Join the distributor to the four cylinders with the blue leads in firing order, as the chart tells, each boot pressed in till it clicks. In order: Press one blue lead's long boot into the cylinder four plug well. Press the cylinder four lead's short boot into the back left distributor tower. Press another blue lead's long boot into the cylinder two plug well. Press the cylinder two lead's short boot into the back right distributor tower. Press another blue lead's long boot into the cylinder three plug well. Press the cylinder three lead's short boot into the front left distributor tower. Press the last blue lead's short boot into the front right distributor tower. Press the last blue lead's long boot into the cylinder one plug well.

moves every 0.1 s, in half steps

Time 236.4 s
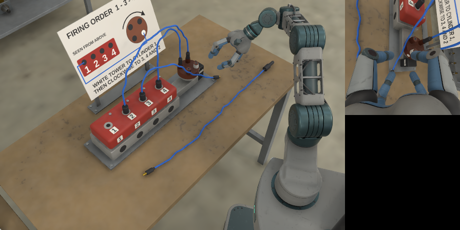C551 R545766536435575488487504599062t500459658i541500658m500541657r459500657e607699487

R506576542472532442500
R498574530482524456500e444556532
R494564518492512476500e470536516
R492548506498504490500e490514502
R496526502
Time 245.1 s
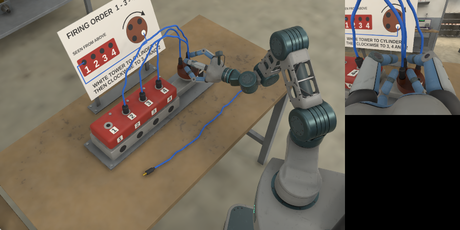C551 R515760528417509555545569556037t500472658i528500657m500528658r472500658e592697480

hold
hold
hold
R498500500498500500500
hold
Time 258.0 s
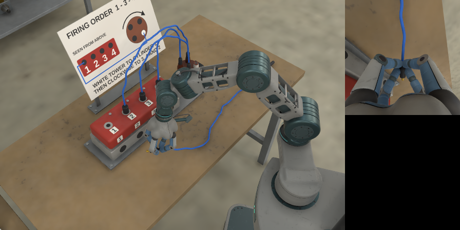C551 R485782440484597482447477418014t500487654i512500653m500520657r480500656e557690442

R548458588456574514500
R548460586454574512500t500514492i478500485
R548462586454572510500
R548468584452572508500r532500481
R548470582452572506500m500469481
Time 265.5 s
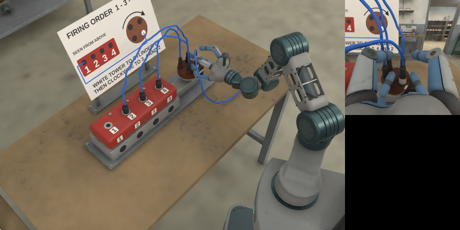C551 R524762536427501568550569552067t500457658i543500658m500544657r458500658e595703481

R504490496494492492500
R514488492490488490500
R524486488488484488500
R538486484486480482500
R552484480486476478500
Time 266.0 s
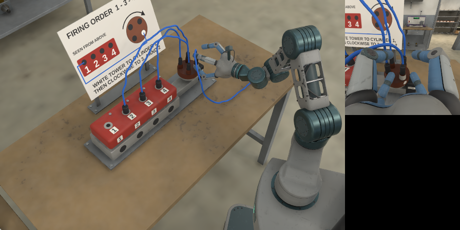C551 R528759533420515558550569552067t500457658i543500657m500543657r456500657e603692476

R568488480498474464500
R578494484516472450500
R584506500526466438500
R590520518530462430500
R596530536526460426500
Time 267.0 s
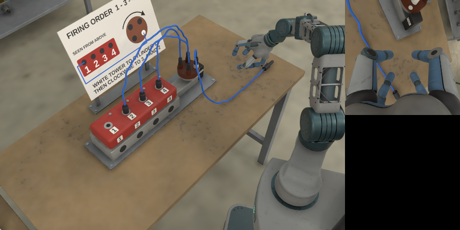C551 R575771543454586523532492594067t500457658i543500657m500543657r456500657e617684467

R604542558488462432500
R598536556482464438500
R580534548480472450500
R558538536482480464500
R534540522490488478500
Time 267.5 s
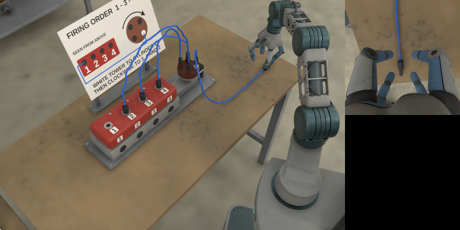C551 R600782555496600501501499600067t500457658i543500657m500543657r457500657e610699485

R514540512
R502528506
hold
R498504500
hold
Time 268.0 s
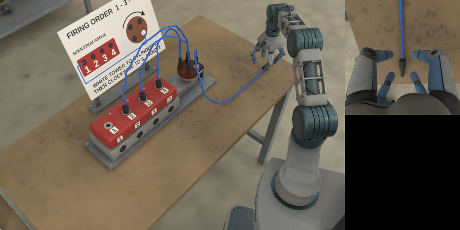C551 R602787557500600500499500600067t500457658i543500657m500543657r457500657e608702487

R500500500
R500504500t500506500i496500500m500495500r505500500
R500516500
R500530500t500506500i496500500m500495500r505500500
R500540500t500504500i496500500m500495500r505500500
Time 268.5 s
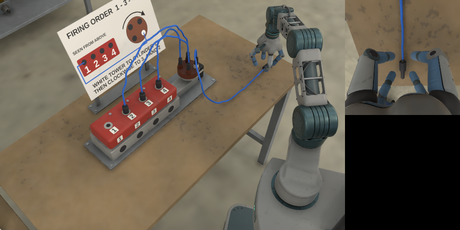C551 R602791557500600500499500600057t500463658i540500657m500539657r462500657e608703488

R498542500i496500500
R500538500i499500500m500499500r501500500
R500528500i497500500m500499500r501500500
R500518500
R500510500
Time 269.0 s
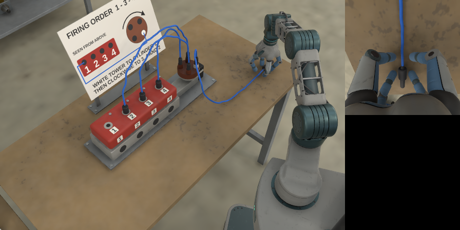C551 R602799557500600500499500600051t500465658i536500657m500535657r465500657e608707490

hold
hold
hold
Rt500510500i491500500m500491500r509500500
Rt500513500i489500500m500488500r512500500
Rt500513499i489500500m500488500r512500500
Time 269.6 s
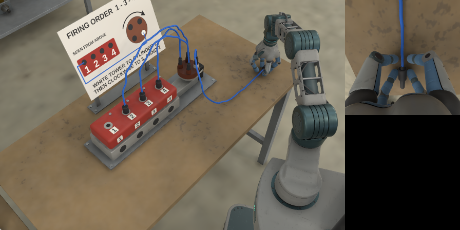C551 R602800557500600500499500600034t500475658i527500657m500528658r472500658e608707490

Rt500506499i488500500m500494500r506500500
Rt500505500i496500500m500501499r499500499
R500502498498500500500t500504500i495500500
Rt500503498i494500497m500489496r511500496
R500500500t500511493i481500489m500474489r526500489
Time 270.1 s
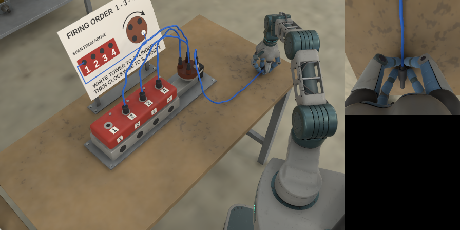C551 R602800557500600500499500600024t500483656i517500656m500526657r474500657e608707490

Rt500519488i469500480m500462479r538500479
Rt500523485i465500474m500457472r543500471
Rt500520487i468500476r541500472
Ri469500477m500462474r539500473
Rt500519488i470500478r537500474
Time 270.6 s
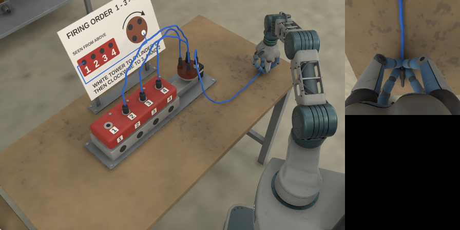C551 R602800557500600500499500600014t500487654i513500654m500520656r480500656e608707490

Rm500464475
Rt500518489i471500479m500465476r536500475
hold
Rr536500476
hold
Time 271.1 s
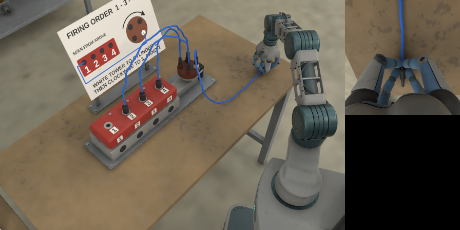C551 R602800557500600500499500600014t500486654i513500654m500520656r479500656e608707490

hold
Rm500466477
R498490498i472500480r535500476
R498474498
R488456492500504492500
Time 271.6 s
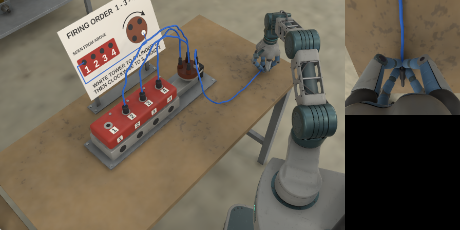C551 R602796556501600500499500600014t500486654i512500654m500520656r479500656e607706490

R470444482498506482500t500517489
R438442464496508476500e426472478
R410448448496512472500e406476470
R394454436500514472500
R384460430504514476500t500518489
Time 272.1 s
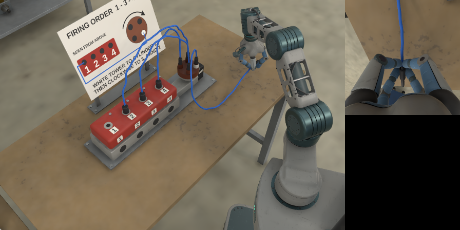C551 R583783545521598498509500600014t500486654i512500654m500520656r479500656e590698483

R382466426506514484500
R384468424508514492500
R384466424512514500500
R384466426514514508500
R386466426516516516500e500470440
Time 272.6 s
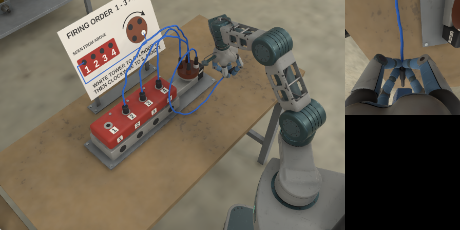C551 R553775526522597506522489597014t500486654i512500654m500520656r479500656e575689468

R390466426516516524500
R392466426516518530500
R388466426514520536500
R388468426514520542500
R390466428512520546500
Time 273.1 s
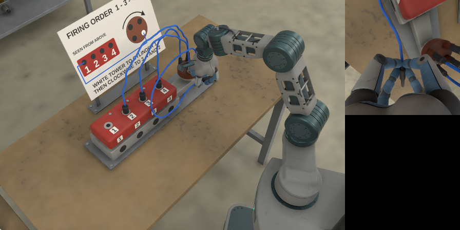C551 R524766507495598519542485589014t500486654i512500654m500520656r479500656e580681453

R390466426510520550500
R390468426510520554500
R390468426508520560500
R392466426504520562500
R394466422502518564500
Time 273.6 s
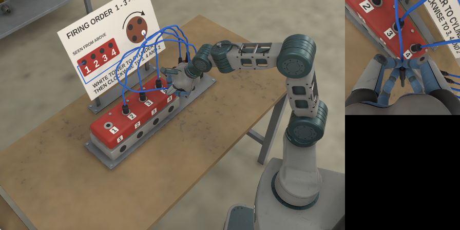C551 R494758488454583530562506579014t500486654i512500654m500520656r479500656e585677443

R396466418500514566500
R400466416496510566500
R400466416494508566500t500517489e480514476
R400466416490506566500
R400466416488502568500
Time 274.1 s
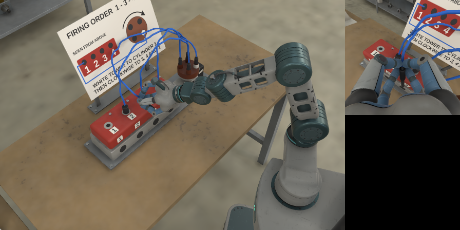C551 R467748466418547532554546571014t500486654i512500654m500520656r479500656e582678436

R394472426488498566500
R386486442488494562500
R392500464488492552500
R408512488490492540500t500518489
R436522502494494526500
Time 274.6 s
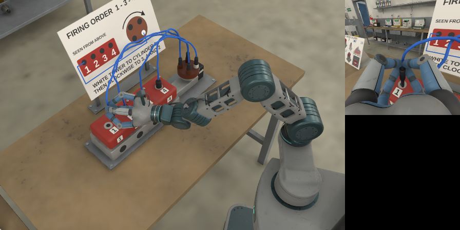C551 R440746454403510524523572566014t500486654i512500654m500520656r479500656e558691433

R464530506e458546506
R486526504
R498512504
hold
hold
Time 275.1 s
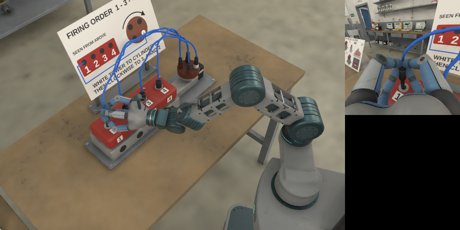C551 R437750455403507523521572566015t500486654i512500654m500521656r479500657e552697434

Rr536500476
hold
Rm500464476r537500475
hold
hold
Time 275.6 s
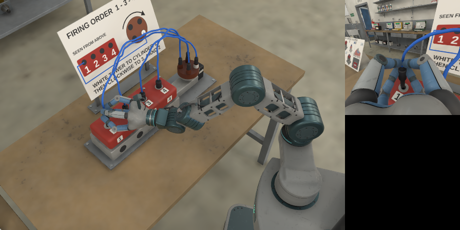C551 R437750455403507523521572566017t500486654i512500654m500522657r477500658e552697434

hold
hold
Rm500462475r539500474
hold
Rm500461474
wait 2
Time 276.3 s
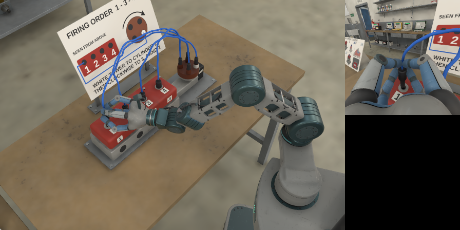C551 R437750455403507523521572566019t500487654i512500654m500524658r475500658e552697434

Rr541500473
hold
hold
hold
hold
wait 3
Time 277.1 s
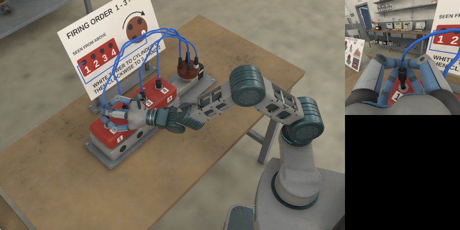C551 R437750455403507523521572566019t500487654i512500653m500524658r475500658e552697434

Ri472500480
hold
hold
hold
hold
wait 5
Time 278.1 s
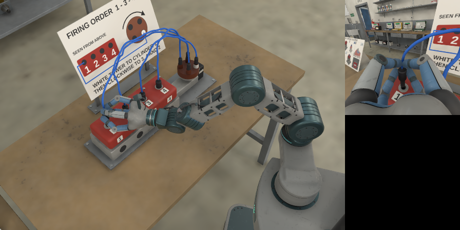C551 R437750455403507523521572566019t500486654i512500653m500524658r474500658e552697434

hold
Rm500461474r541500473
hold
hold
hold
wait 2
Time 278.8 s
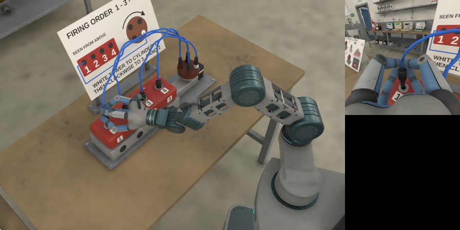C551 R437750455403507523521572566019t500486654i512500653m500524658r474500658e552697434

hold
Rt500518489
hold
hold
Ri473500481
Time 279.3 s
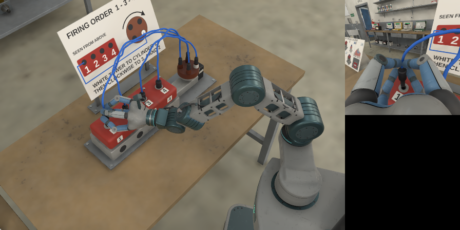C551 R437750455403507523521572566019t500486654i512500653m500524658r474500658e552697434

hold
Rm500461475
Rr541500474
hold
hold
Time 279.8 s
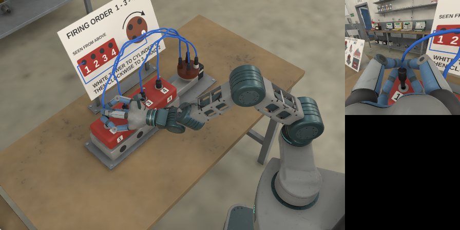C551 R437750455403507523521572566019t500486654i511500653m500524658r474500659e552697434

Ri474500481
Rt500517489
hold
hold
hold
Rt500518489
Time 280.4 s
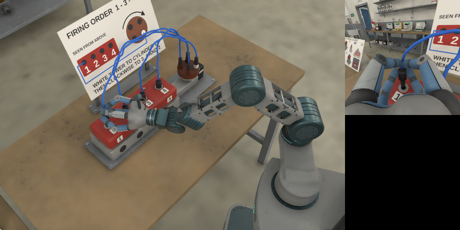C551 R437750455403507523521572566019t500486654i511500653m500524658r474500659e552697434

hold
hold
hold
hold
hold
